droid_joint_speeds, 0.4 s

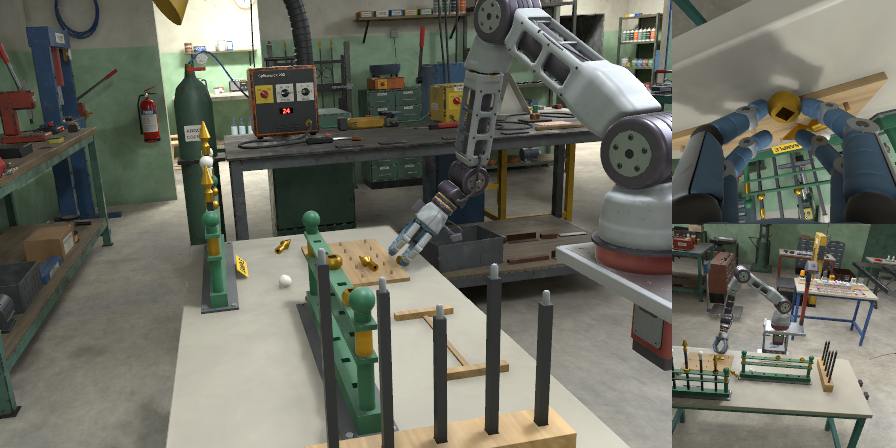R joints 71 49 119 102 40 120, 606 -454 32, 69 -6 -72, 26 95 16, 30, tips 18 -22 147, 18 24 147, -18 19 147, -18 -21 147. Torso joints 406. Base. Camera 1014 917 505, -18 -95 -26, -98 20 -5

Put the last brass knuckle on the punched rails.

[0.00, 0.00, 0.00, 0.00, 0.00, 0.00, 0.75, 0.000, -0.006, -0.001, 0.000, 0.004, 0.001, 0.000, -0.017, 0.000, 0.000, 0.014, 0.000, 0.000, 0.000, 0.000, 0.000]
